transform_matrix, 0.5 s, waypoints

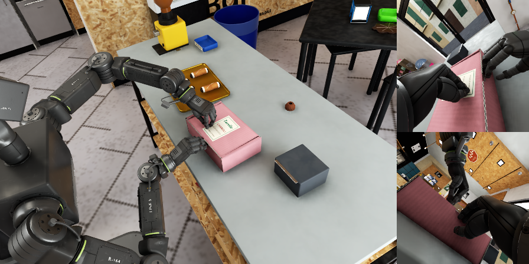R 541 26 54, 86 14 -50, 49 9 87, 16, tips 13 25 105, 18 54 106, 3 53 105, -10 54 102, -23 56 92. L 593 75 84, 12 -17 -98, -55 81 -21, 0, tips 10 -39 103, 17 -39 104, 3 -42 105, -11 -43 102, -23 -44 91. Base. Camera 379 -653 812, 17 69 -70, 92 -36 -13
right matrix: -0.165 0.491 0.855 0.541 0.986 0.087 0.141 0.026 -0.005 0.867 -0.499 0.054; gripper: 0.016; thumb: 0.013 0.025 0.105; index: 0.018 0.054 0.106; middle: 0.003 0.053 0.105; ring: -0.010 0.054 0.102; little: -0.023 0.056 0.092
left matrix: -0.825 -0.552 0.121 0.593 -0.565 0.807 -0.171 0.075 -0.003 -0.210 -0.978 0.084; gripper: 0.000; thumb: 0.010 -0.039 0.103; index: 0.017 -0.039 0.104; middle: 0.003 -0.042 0.105; ring: -0.011 -0.043 0.102; little: -0.023 -0.044 0.091
base: 0.000 0.000 0.000

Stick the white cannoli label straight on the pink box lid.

right matrix: -0.165 0.492 0.855 0.527 0.986 0.086 0.141 0.010 -0.004 0.866 -0.499 0.068; gripper: 0.026; thumb: 0.013 0.018 0.105; index: 0.018 0.061 0.106; middle: 0.003 0.061 0.105; ring: -0.010 0.062 0.102; little: -0.023 0.063 0.092
left matrix: -0.825 -0.553 0.114 0.588 -0.565 0.807 -0.171 0.080 0.003 -0.205 -0.979 0.103; thumb: 0.013 -0.033 0.104; index: 0.018 -0.048 0.106; middle: 0.003 -0.052 0.107; ring: -0.011 -0.054 0.105; little: -0.026 -0.054 0.093
